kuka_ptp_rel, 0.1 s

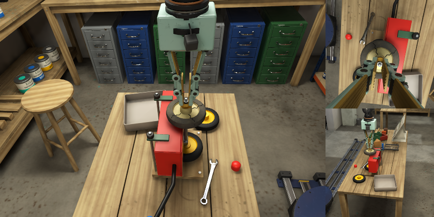R joints 5 33 105 0 42 86, 769 -60 1037, 0 0 -100, 100 -1 0, 12. Torso joints 144. Base. Camera 764 428 1453, 11 -72 -69, -99 -9 -7

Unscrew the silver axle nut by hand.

PTP_REL {A1 0.01, A2 -0.01, A3 0.01, A4 0.03, A5 -0.02, A6 -9.00}
GRIP(0.2)
